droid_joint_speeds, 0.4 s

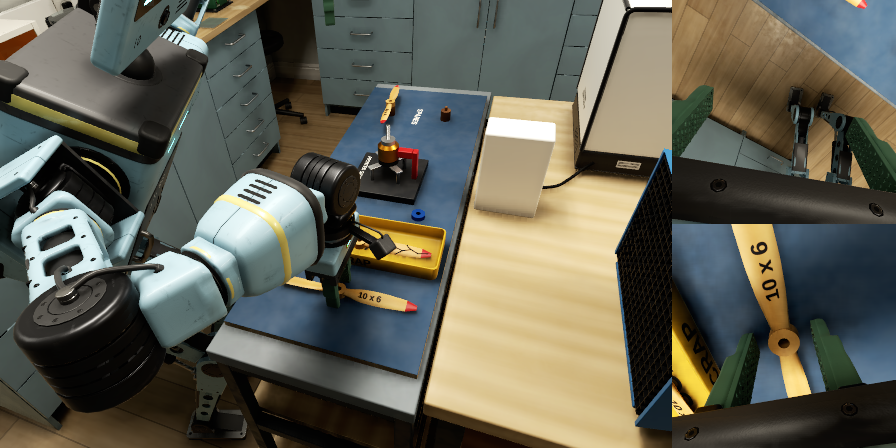R joints 146 59 -110 115 -80 85 75, 467 -294 27, 0 0 -100, -36 -93 0, 44. L joints 4 139 51 89 132 -99 35, 482 298 273, 0 0 -100, 0 -100 0, 110. Torso joints 315. Base. Camera 502 -753 577, -4 74 -67, 100 -2 -9

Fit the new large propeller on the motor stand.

[0.00, 0.00, 0.00, 0.00, 0.00, 0.00, 0.00, 0.97, 0.00, 0.00, 0.00, 0.00, 0.00, 0.00, 0.00, 0.00, 0.000, 0.000, 0.000, 0.000]
